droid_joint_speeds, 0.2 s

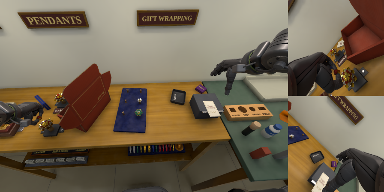R joints 142 84 -128 131 -104 72 -131, 434 -311 258, 0 0 -100, 100 0 0, 81, tips 13 -10 103, 18 89 104, 3 90 105, -11 90 102, -24 88 86. L joints 116 94 -129 123 54 -52 35, 439 404 109, 1 14 -99, -100 7 0, 5, tips 16 -25 91, 15 -49 92, 5 -36 58, -8 -35 51, -18 -34 46. Torso joints 748. Base. Camera 130 -7 565, 65 -6 -76, -9 -100 0

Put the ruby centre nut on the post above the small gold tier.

[0.00, 0.00, 0.00, 0.00, 0.00, 0.00, 0.00, 0.00, 0.000, 0.000, 0.000, 0.000, 0.000, 0.000, 0.000, 0.000, 0.000, 0.000, 0.000, 0.000, 0.000, 0.000, 0.000, -0.16, -0.07, -0.09, -0.08, -0.20, 0.21, 0.17, 1.00, 0.000, 0.000, 0.000, 0.000, 0.000, 0.000, 0.000, 0.000, 0.000, 0.000, 0.000, 0.000, 0.000, 0.000, 0.000, 0.000, 0.000, 0.000, 0.00]
